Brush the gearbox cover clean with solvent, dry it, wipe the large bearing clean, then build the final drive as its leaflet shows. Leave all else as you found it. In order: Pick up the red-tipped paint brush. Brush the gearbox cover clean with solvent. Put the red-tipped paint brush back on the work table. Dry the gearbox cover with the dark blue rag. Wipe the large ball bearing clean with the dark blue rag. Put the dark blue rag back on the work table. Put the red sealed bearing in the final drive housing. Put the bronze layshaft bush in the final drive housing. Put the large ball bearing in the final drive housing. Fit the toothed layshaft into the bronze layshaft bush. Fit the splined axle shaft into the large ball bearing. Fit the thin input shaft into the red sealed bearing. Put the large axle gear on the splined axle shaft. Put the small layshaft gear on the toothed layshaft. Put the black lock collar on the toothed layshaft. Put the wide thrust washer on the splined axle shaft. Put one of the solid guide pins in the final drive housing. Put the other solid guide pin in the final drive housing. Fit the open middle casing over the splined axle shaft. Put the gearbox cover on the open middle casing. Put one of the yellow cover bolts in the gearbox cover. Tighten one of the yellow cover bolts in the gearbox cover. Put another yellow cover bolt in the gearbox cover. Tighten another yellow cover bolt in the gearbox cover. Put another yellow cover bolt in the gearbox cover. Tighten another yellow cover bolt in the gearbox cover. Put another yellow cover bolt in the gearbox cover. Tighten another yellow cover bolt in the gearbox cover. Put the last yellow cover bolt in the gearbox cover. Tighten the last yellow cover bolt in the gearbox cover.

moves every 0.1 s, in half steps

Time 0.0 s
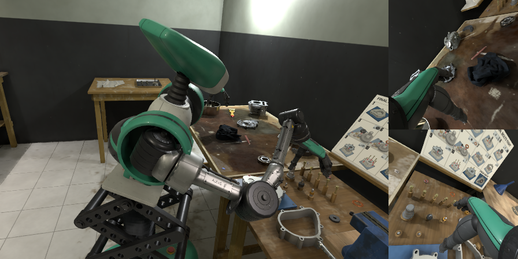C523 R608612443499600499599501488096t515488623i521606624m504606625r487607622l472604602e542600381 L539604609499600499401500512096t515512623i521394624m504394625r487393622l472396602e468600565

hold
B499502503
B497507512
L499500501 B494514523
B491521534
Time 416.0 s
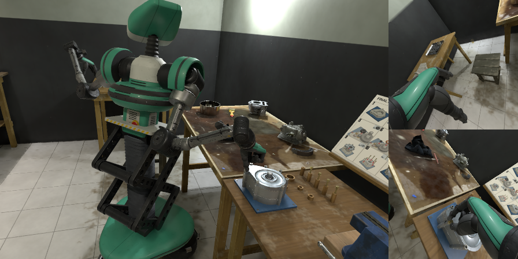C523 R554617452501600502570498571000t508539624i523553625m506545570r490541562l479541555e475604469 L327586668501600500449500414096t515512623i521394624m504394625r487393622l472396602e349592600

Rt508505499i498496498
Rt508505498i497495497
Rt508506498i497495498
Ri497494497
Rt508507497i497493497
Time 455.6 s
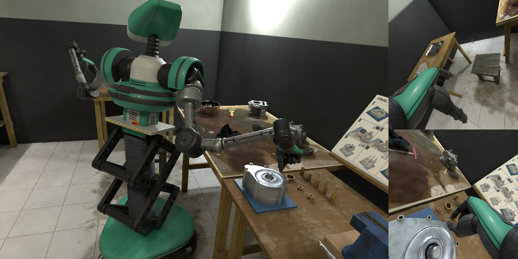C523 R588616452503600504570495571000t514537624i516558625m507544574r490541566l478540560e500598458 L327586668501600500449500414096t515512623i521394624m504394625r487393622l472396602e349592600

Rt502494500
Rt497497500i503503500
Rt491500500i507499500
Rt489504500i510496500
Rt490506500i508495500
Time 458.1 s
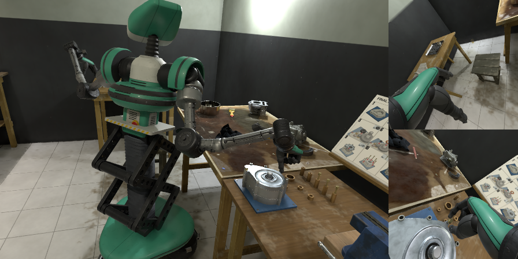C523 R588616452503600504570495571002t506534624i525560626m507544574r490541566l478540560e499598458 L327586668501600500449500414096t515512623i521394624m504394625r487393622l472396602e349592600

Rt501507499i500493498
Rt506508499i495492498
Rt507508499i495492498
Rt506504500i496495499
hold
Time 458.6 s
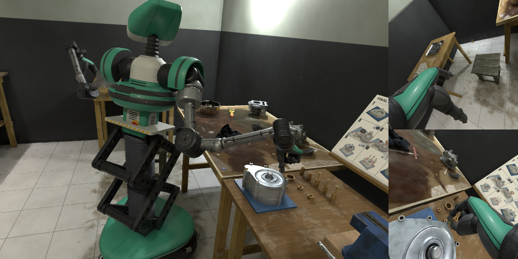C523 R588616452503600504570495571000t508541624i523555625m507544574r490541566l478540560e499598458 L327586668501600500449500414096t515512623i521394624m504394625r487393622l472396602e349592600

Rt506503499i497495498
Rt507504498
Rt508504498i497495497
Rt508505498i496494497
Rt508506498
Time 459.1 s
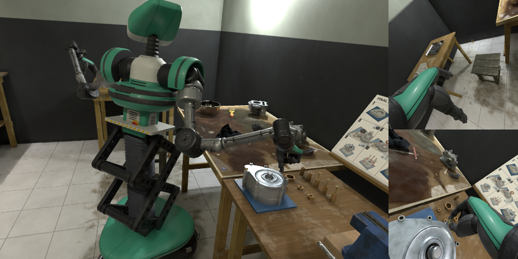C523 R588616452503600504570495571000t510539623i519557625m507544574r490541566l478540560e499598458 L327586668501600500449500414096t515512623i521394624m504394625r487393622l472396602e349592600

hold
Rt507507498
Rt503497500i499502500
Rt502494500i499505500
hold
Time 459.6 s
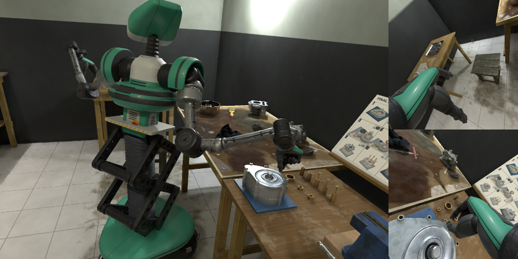C523 R588616452503600504570495571002t515535624i516560625m507544574r490541566l478540560e500598458 L327586668501600500449500414096t515512623i521394624m504394625r487393622l472396602e349592600

Rt496497500i504502500
Rt491501500i508499500
Rt489505500i511496500
Rt492506500i507494500
Rt499507499i502494499
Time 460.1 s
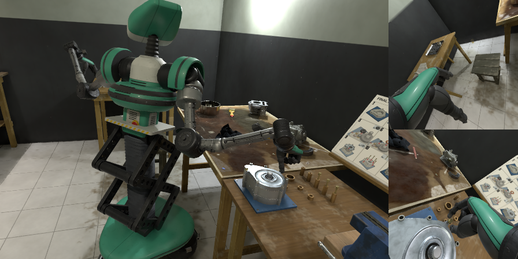C523 R588616452503600504570495571000t504536624i526558625m507544574r490541566l478540560e499598458 L327586668501600500449500414096t515512623i521394624m504394625r487393622l472396602e349592600

Rt505508499i497492498
Rt507509499i495491498
Rt507504500i496494499
hold
Rt506503499i497495498
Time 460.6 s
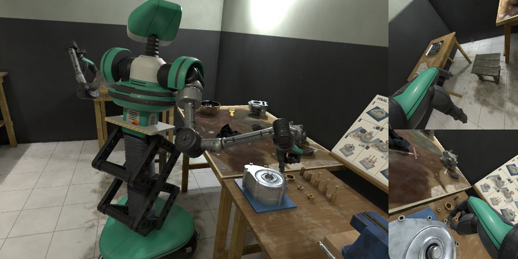C523 R588616452503600504570495571000t508541624i523555626m507544574r490541566l478540560e499598458 L327586668501600500449500414096t515512623i521394624m504394625r487393622l472396602e349592600

Rt507504498i497495497
Rt507504498i496495497
Rt508505498
Ri497493497
Rt507506498
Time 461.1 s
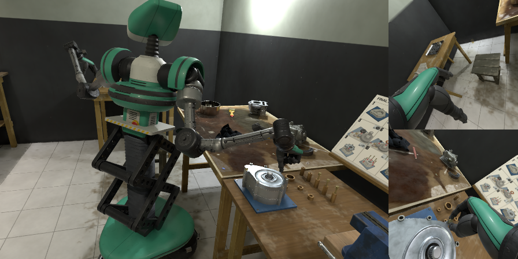C523 R588616452503600504570495571000t511538624i518558625m507544574r490541566l478540560e500598458 L327586668501600500449500414096t515512623i521394624m504394625r487393622l472396602e349592600

Rt507507498
Rt504498500i499501500
Rt503495500i499504500
R499500501t502494500i499505500
Rt498496500i502503500
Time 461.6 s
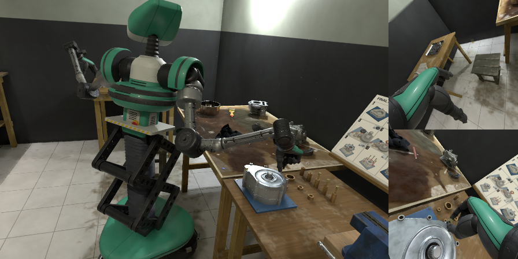C523 R588616452503600504570495571004t516534624i515561625m507544574r490541566l478540560e499598458 L327586668501600500449500414096t515512623i521394624m504394625r487393622l472396602e349592600

Rt493500500i507500500
Rt489504500i510497500
Rt490506500i509495500
Rt495506500i504494500
Rt502507499i498493498
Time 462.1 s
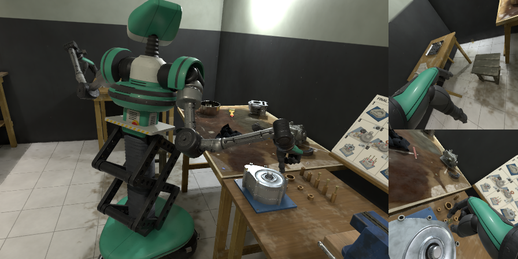C523 R588617452503600504570495571000t504537624i527558625m507544574r490541566l478540560e499598458 L327586668501600500449500414096t515512623i521394624m504394625r487393622l472396602e349592600

Rt507509499i496491498
Rt508506499i496494498
hold
Rt506503499i497495498
Rt506504499i497495498
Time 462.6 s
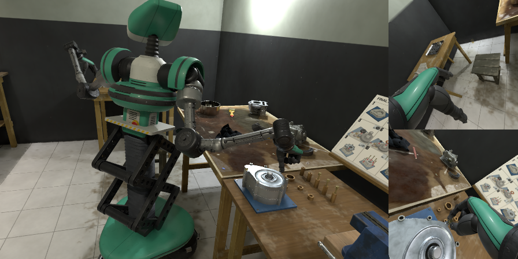C523 R588616452503600504570495571000t508540624i523555625m507544574r490541566l478540560e499598458 L327586668501600500449500414096t515512623i521394624m504394625r487393622l472396602e349592600

Rt507504499i496495498
Rt508504498
Ri497494497
Rt508506497i497493497
hold
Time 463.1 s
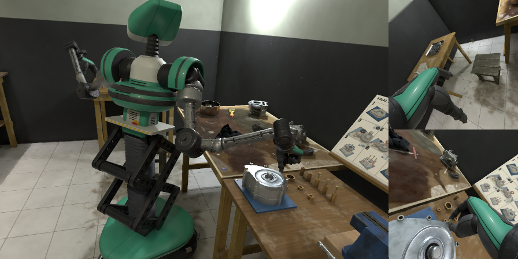C523 R588617452503600504570495571000t513538623i516557625m507544574r490541566l478540560e500598458 L328586668501600500449500414096t515512623i521394624m504394625r487393622l472396602e349592600

Rt504498500i499501500
Rt503496500i500503500
Rt503494500i500505500
Rt500496500
Rt495498500i505502500
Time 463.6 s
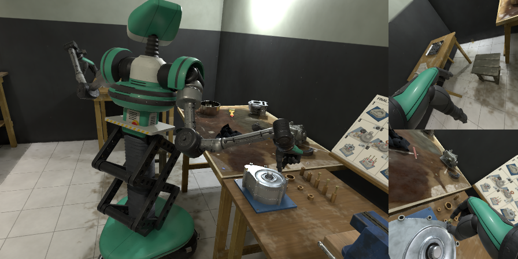C523 R588616452503600504570495571006t515532623i516562625m507544574r490541566l478540560e499598458 L327586668501600500449500414096t515512623i521394624m504394625r487393622l472396602e349592600

Rt490502500i509498500
Rt489505500i510495500
Rt493507500i506494500
Rt500507500i501493499
Rt505508499i496492498
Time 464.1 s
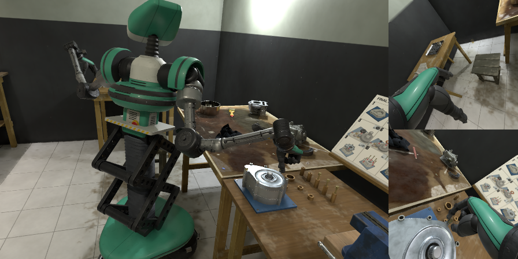C523 R588616452503600504570495571000t505539623i526555625m507544574r490541566l478540560e499598458 L327586668501600500449500414096t515512623i521394624m504394625r487393622l472396602e349592600

Rt507508499i495492498
Rt507504500i496495499
hold
Rt506504499i497495498
Rt507504498
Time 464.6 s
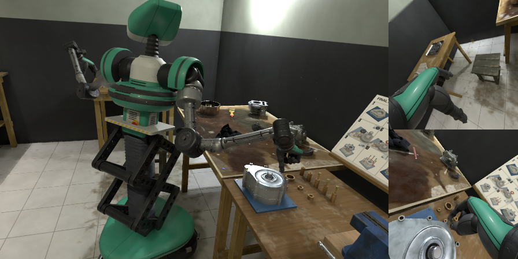C523 R588616452503600504570495571000t508540624i522556626m507544574r490541566l478540560e499598458 L327586668501600500449500414096t515512623i521394624m504394625r487393622l472396602e349592600

Rt508504498i497495497
Rt508505498i497494497
Rt508506498i497494497
hold
Rt507507498i499492498
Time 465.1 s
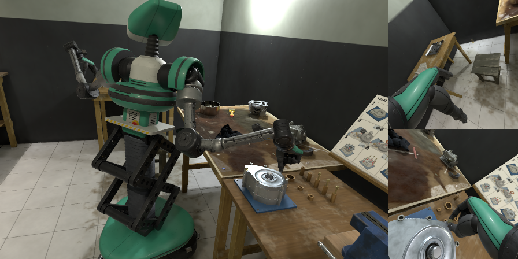C523 R588616452503600504570495571000t513538624i517558625m507544574r490541566l478540560e500598458 L327586668501600500449500414096t515512623i521394624m504394625r487393622l472396602e349592600

Rt503498500i498501500
Rt503494500i498504500
Ri499505500
Rt497497500i503503500
R500500500t492501500i508500500
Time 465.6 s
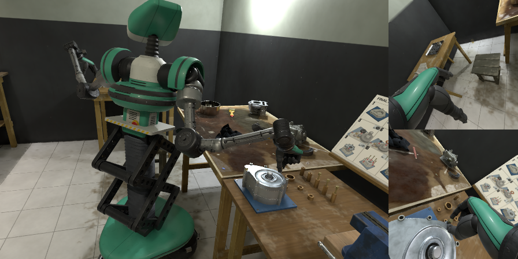C523 R588616452503600504570495571006t514532624i517562625m507544574r490541566l478540560e499598458 L327586668501600500449500414096t515512623i521394624m504394625r487393622l472396602e349592600

Rt489504500i510496500
Rt491505500i509495500
Rt497506500i503494499
Rt504508499i498492498
Rt507509499i495491498
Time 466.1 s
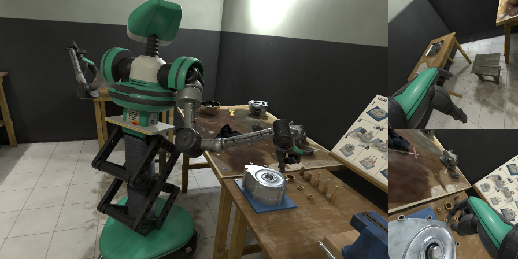C523 R588617452503600504570495571000t507541624i526554625m507544574r490541566l478540560e499598458 L327586668501600500449500414096t515512623i521394624m504394625r487393622l472396602e349592600

Rt508505499i496494498
hold
Ri497495498
Rt506504499
Rt507504499i496495498
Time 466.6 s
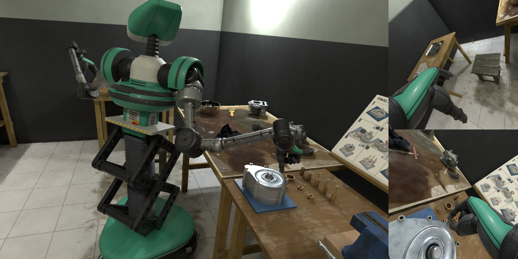C523 R588616452503600504570495571000t509540624i522556625m507544574r490541566l478540560e499598458 L327586668501600500449500414096t515512623i521394624m504394625r487393622l472396602e349592600

Rt508504498i496494497
Rt508505498i496494497
Rt508506497
hold
Rt504499500i499501500
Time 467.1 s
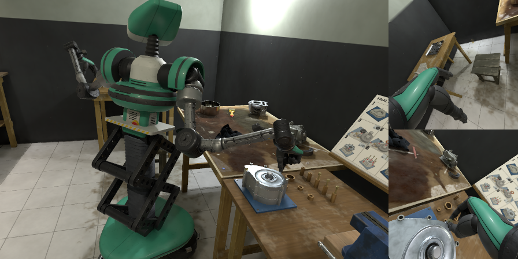C523 R588617452503600504570495571000t514537623i516558625m507544574r490541566l478540560e500598458 L328586668501600500449500414096t515512623i521394624m504394625r487393622l472396602e349592600

Rt503496500i499503500
Rt502495500i499505500
Rt499496500i501503500
Rt493499500i505501500
Rt489503500i509497500
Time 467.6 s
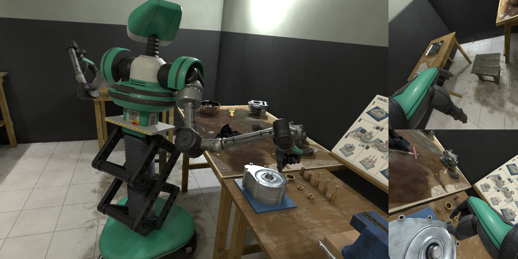C523 R588617452503600504570495571006t512532624i519562625m507544574r490541566l478540560e499598458 L327586668501600500449500414096t515512623i521394624m504394625r487393622l472396602e349592600

Rt490505500i510495500
Rt495506500i506494500
Rt501507500i500493499
Rt506509499i496492498
Rt507508499i495492498
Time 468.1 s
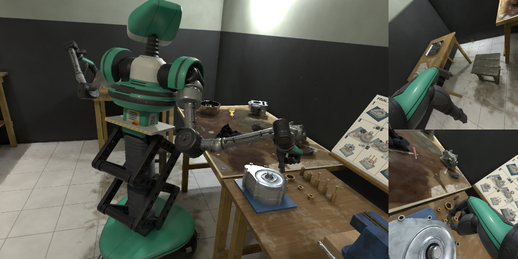C523 R588617452503600504570495571000t507541624i525554625m507544574r490541566l478540560e499598458 L327586668501600500449500414096t515512623i521394624m504394625r487393622l472396602e349592600

Rt506504499i496495498
Rt506503499
Ri497495498
Rt507504499
Rt508504498i497495497
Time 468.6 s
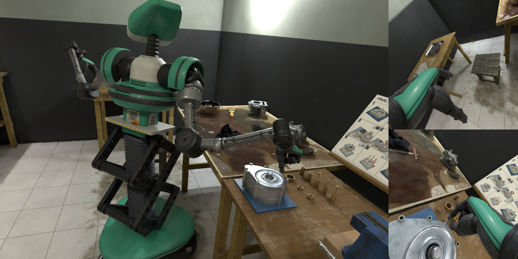C523 R588616452503600504570495571000t509540624i521556626m507544574r490541566l478540560e499598458 L327586668501600500449500414096t515512623i521394624m504394625r487393622l472396602e349592600

Rt508505498i496494497
Rt508506498
Rt507507498
hold
Rt503497500i499502500
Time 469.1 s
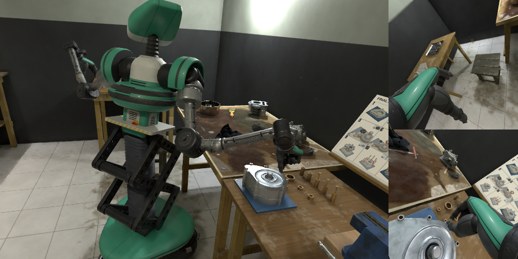C523 R588617452503600504570495571000t514537624i516558625m507544574r490541566l478540560e500598458 L327586668501600500449500414096t515512623i521394624m504394625r487393622l472396602e349592600

Rt502494500i499505500
hold
Rt496497500i504502500
Rt491501500i508499500
Rt489505500i510496500
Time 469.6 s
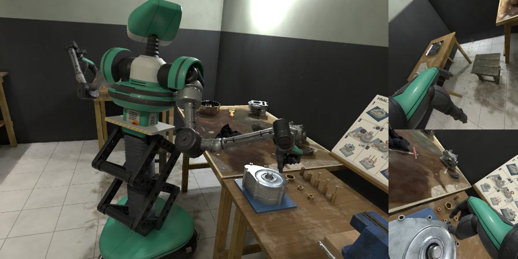C523 R588617452503600504570495571005t509533624i522561625m507544574r490541566l478540560e499598458 L327586668501600500449500414096t515512623i521394624m504394625r487393622l472396602e349592600

Rt492506500i507494500
Rt498507499i502494499
Rt504508499i497492498
Rt507509499i495491498
Rt507504500i496494499
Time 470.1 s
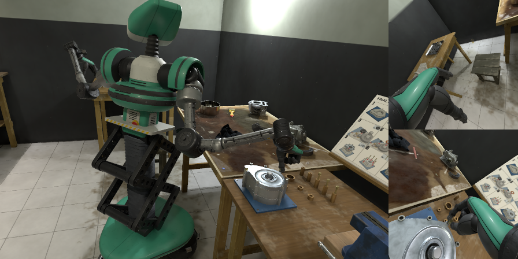C523 R588616452503600504570495571000t507542624i524554625m507544574r490541566l478540560e499598458 L327586668501600500449500414096t515512623i521394624m504394625r487393622l472396602e349592600

Rt506503499
Rt507503499i498495498
Ri497495497
Rt508504498
Ri497494497
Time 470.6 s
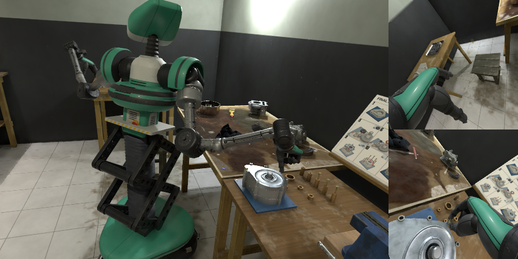C523 R588617452503600504570495571000t510539624i520557625m507544574r490541566l478540560e499598458 L327586668501600500449500414096t515512623i521394624m504394625r487393622l472396602e349592600

Rt508506498i497494498
Rt508506498
hold
Rt504498500i499501500
Rt503495500i499504499
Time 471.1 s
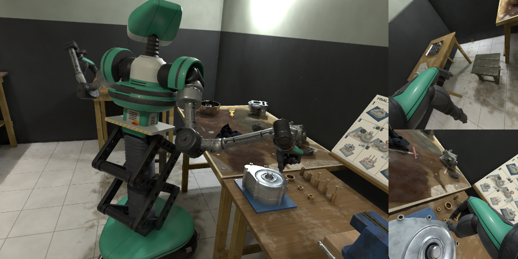C523 R588617452503600504570495571000t514537624i516559626m507544574r490541566l478540560e500598458 L328586668501600500449500414096t515512623i521394624m504394625r487393622l472396602e349592600

R499500501t502494500i499505499
Rt498496500i501503500
Rt492499500i506500500
Rt489504500i510496500
Rt490506500i509494500
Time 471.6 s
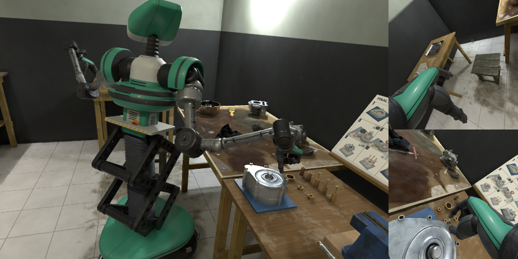C523 R588617452503600504570495571003t506534624i524560625m507544574r490541566l478540560e499598458 L327586668501600500449500414096t515512623i521394624m504394625r487393622l472396602e349592600

Rt496507500i504494500
Rt503507499i499493499
Rt507508499i495492498
Rt508505499
hold
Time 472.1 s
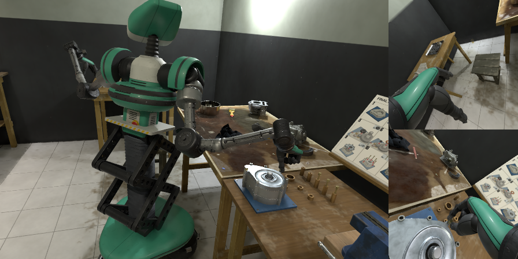C523 R588617452503600504570495571000t508541623i523555625m507544574r490541566l478540560e499598458 L327586668501600500449500414096t515512623i521394624m504394625r487393622l472396602e349592600

Rt506504499i498495498
Rt506504499i497495498
Rt507504499
Rt507504498i496494497
Rt508505498
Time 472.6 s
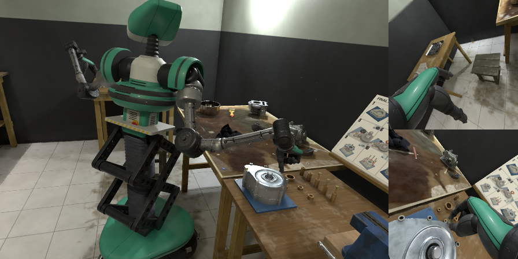C523 R588617452503600504570495571000t510539623i519557625m507544574r490541566l478540560e499598458 L327586668501600500449500414096t515512623i521394624m504394625r487393622l472396602e349592600

Rt508506498i497493497
Rt508507498
Rt504499500i498501500
Rt503496500i499503500
Rt502494500i499505500
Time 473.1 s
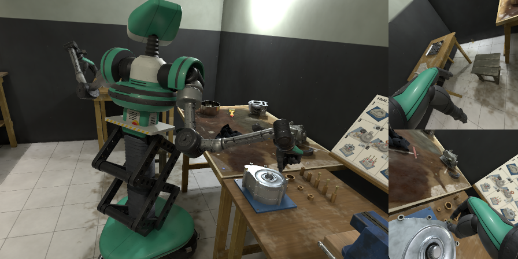C523 R588617452503600504570495571002t515535624i516560625m507544574r490541566l478540560e500598458 L327586668501600500449500414096t515512623i521394624m504394625r487393622l472396602e349592600

Rt500496500i501504500
Rt495498500i505502500
Rt490502500i509498500
Rt489505500i510495500
Rt493506500i506494500
